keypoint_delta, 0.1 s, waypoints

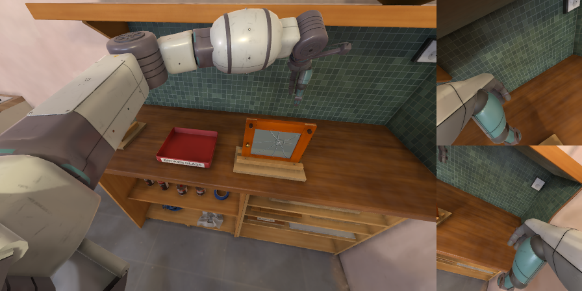R 712 308 200, -6 100 1, 35 1 93, 74, tips 22 11 153, 30 105 155, 6 105 154. L 315 294 609, 13 99 -2, -25 2 -97, 74, tips 21 -10 153, 30 -105 155, 6 -105 154. Base. Head 22 43. Camera 606, 0 69 73, 100 0 0

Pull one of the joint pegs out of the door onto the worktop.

R470501514517500508512499485t500507500i500493500m500493500 L472501487512499511501500489t500493500i500507500m500507500 B500500500 E499500
